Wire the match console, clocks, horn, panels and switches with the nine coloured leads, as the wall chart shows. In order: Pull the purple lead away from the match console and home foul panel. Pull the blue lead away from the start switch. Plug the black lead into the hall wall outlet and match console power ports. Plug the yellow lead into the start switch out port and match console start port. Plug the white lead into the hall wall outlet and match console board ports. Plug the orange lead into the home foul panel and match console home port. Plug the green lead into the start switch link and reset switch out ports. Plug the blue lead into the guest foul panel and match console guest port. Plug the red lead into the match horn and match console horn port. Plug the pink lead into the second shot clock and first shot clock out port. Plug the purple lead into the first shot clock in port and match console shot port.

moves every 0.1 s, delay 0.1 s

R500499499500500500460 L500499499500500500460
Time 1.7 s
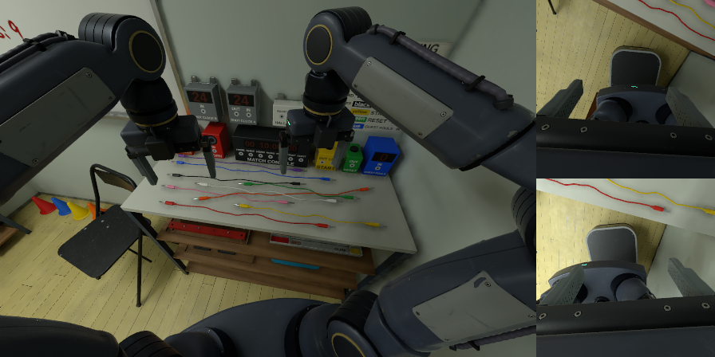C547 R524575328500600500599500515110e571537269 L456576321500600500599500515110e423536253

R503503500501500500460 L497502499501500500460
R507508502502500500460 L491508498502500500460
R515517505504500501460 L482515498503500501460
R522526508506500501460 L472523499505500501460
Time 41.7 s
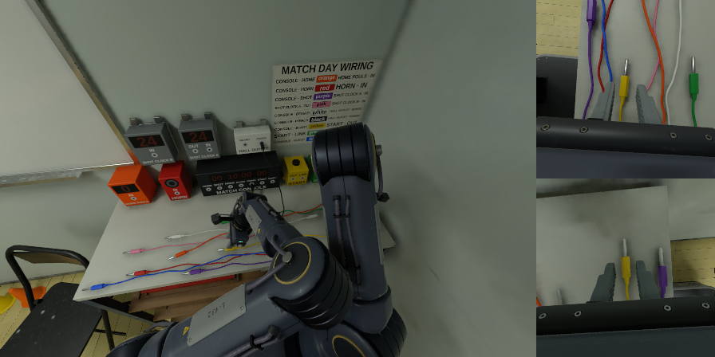C547 R591669346542591506515500401027e531553311 L465669328458590493483500599028e514574270

R498499499500500500500
hold
hold
hold
R499504499500500500495 L499505499500501500494
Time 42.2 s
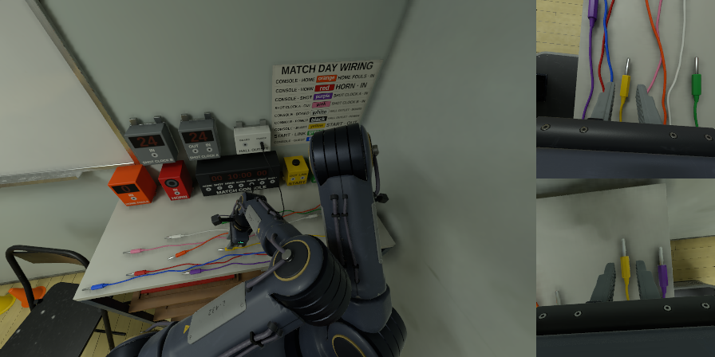C547 R591670347542591506514500401027e531554312 L465670328458591493483500598028e514575271

R498510500 L499511499500502500500
R497516500 L499516500500503500500
R497519500 L499520500500504500500
R497518499 L499519499
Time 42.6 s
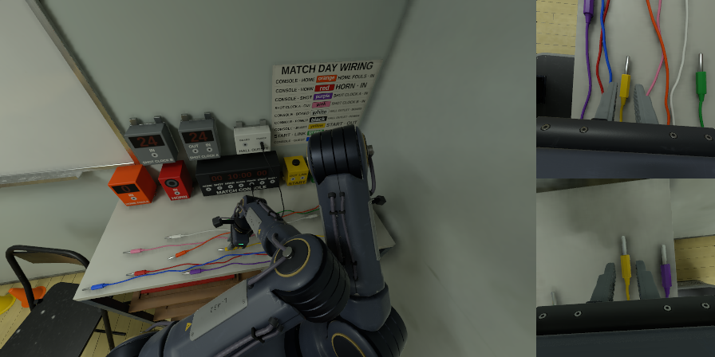C547 R590674347542591506514500401021e531557316 L465674329458591494485500599022e515577272

R498514499 L500515499500501500500e496502509
R499510499 L500511499e495499508
R500507499 L499507499
hold
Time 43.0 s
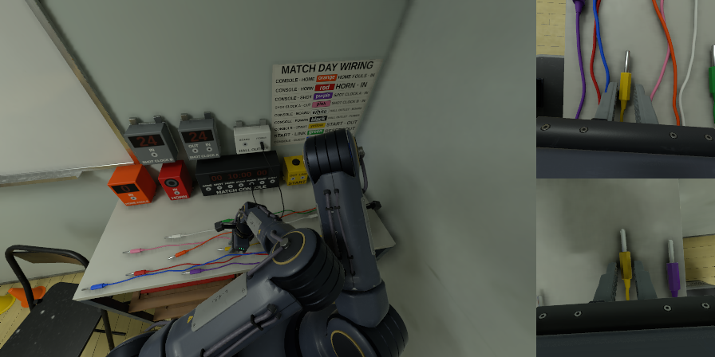C547 R590681347542591506514500401022e531561320 L465681329458590495488500599022e514578276

hold
R499500499500500500479 L500500499500500500479
hold
hold
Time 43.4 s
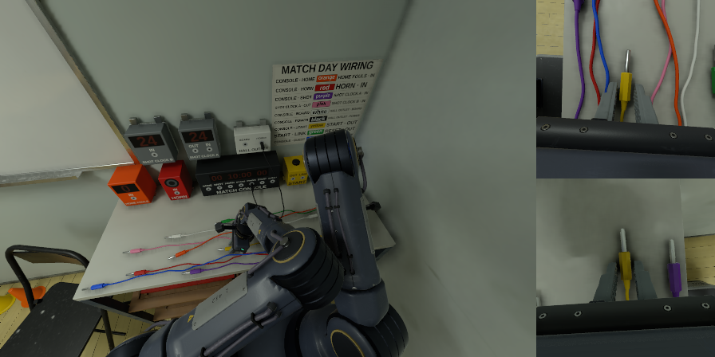C547 R590682347542591506514500401021e531562321 L465682329458590495488500599022e514579276

hold
hold
hold
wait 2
R498492499500497500500 L500493500501503500500
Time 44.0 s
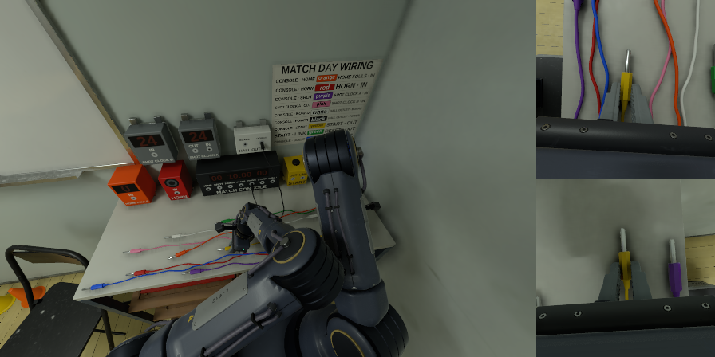C547 R590682347542591506514500401014e531562321 L465682329458590495488500599013e514579276

R496483500500494500500 L501483502502506500500
R495469502500490500500 L502469504503510500500
R495458504500486500500 L502459505504514500500
R495453504500483500500 L502454507505517500500
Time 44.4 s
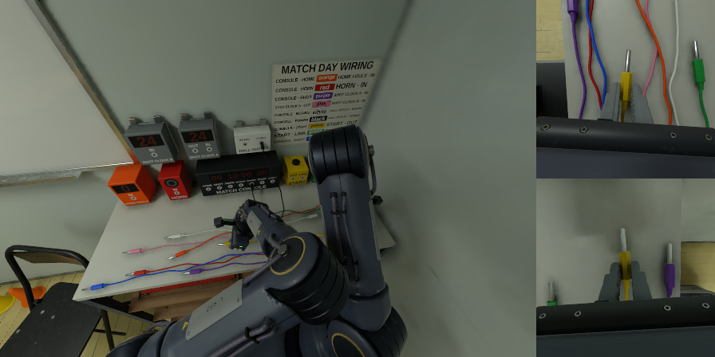C547 R588672348540591511525500403014e531556315 L466672330458591503500497600013e513574271

R494456505500482499500 L502455508505518500500
R492465509500481499500 L502464511504518499500
R490476512500482500500 L502477514504517499500
R485486515500482500500 L505487519505517499500
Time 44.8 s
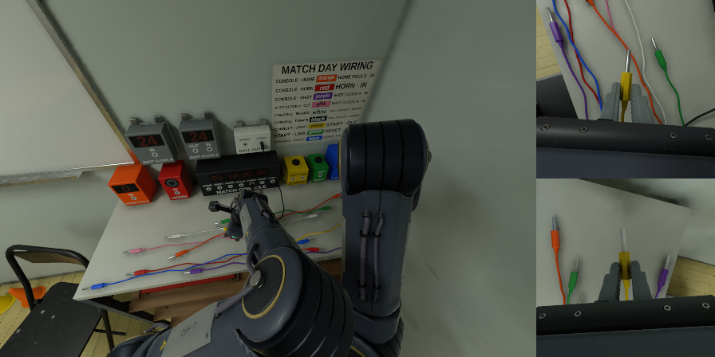C546 R586655352536591521551500414014e536543298 L467655335462590520526490596013e507560260

R480493516500482500500 L509494521505518499500
R476497516501481500500 L512497521505518498500
R475497515501482500500 L513497520505517497500
R475497514500482500500 L514497520504518497500
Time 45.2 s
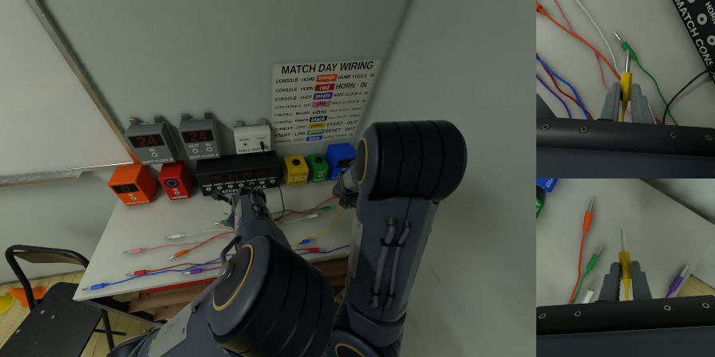C547 R577653359529591531573500432014e541540293 L472652344471589535550483585013e501555260

R474497515500481500500 L514497521504518497500
R475497515500482500500 L514497520504517496500
R474497515500482500500 L514497520504518496500
R474497514501482500500 L514497519503518496500
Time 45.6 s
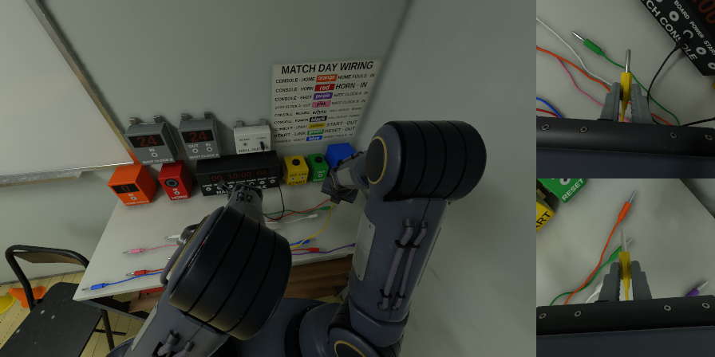C547 R566652366520591537589499454014e545540293 L478652354487588546570475567013e491549266

R474497515501481501500 L515497519503518496500
R474497515500481501500 L515497519503518495500
R475497514500482500500 L515497519503518495500
R474496513500482500500 L515496519502518495500
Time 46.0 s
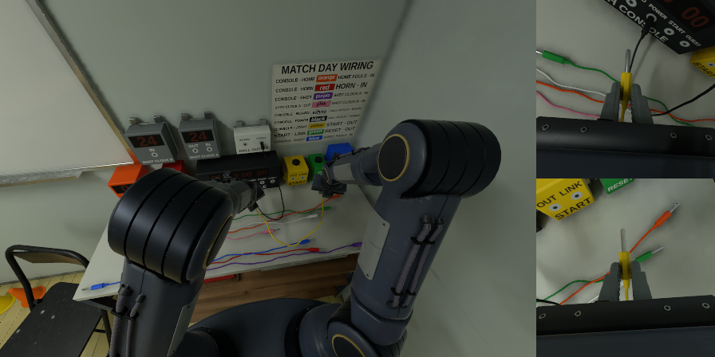C547 R555651373508591541598500481014e550541294 L485651363506586551584468544013e477545276

R474497513500482500500 L515497517502517495500
R475500514500484500500 L515499518502516496500
R475504516500486500500 L515503520501515496500
R476513518500490500500 L513513523500510497500
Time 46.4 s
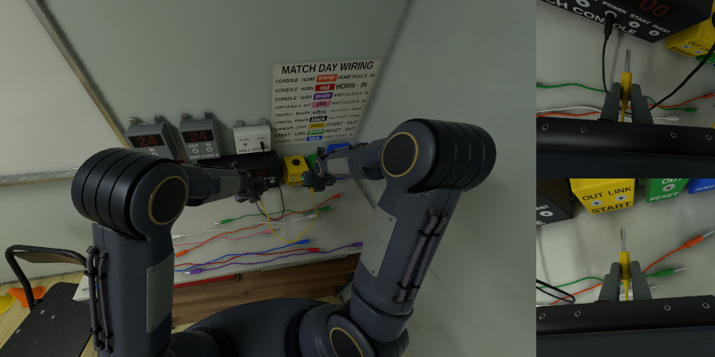C547 R544651380497591542600500507014e554543298 L493650371524584549590462521013e461546287

R477522520501494501500 L512522525500505498500
R482528519 L510528523
R489528516500499500500 L505528518501501499500
R494525513 L501526514
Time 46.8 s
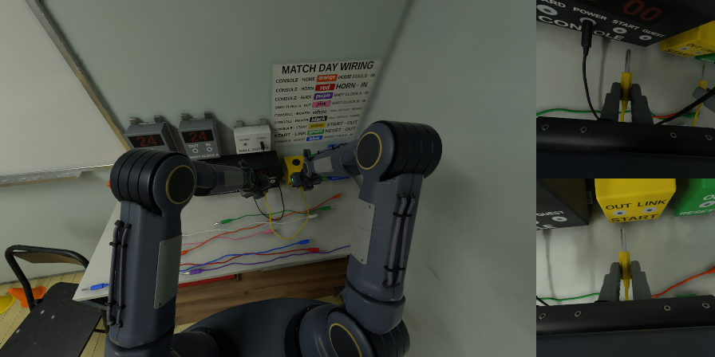C547 R536661389494591542599500515014e551550309 L498660382530583547590460514013e457556300

R496523511 L498523511
R498518507 L498518508
R499511504 L499511504
R499504501 L499504501
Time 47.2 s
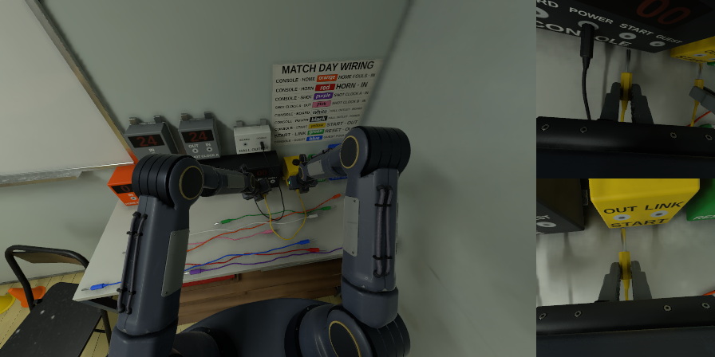C547 R534671393493591541599500515014e548557318 L497670386530583548590459513013e457564308

hold
hold
R500499499
L499500499
R500499501 L499500501
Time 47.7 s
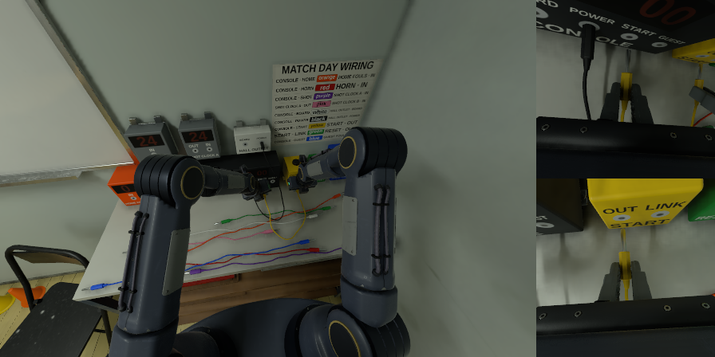C547 R534671394494591541599500515014e548558319 L497671387530583548590459513013e457565309

R499499504501500500500 L499500504
R499499508 L498500508
R498499511 L497500511
R497499513 L497499513
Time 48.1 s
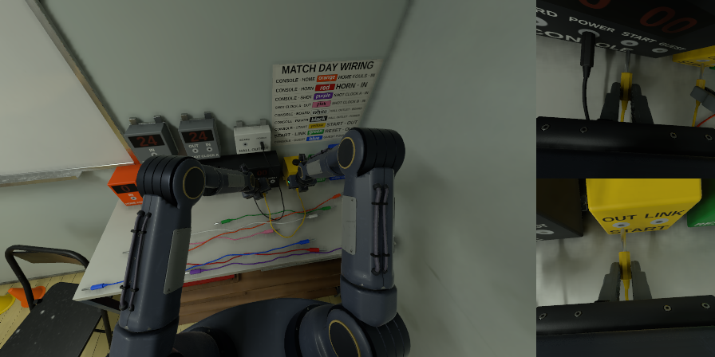C547 R534671397494590542599500515014e548559320 L497671390530583548590459513013e457567310

R497498515 L497499514
R498499517 L496500517
R497499518501500500500 L496500518
R497498520 L496500519500499500500
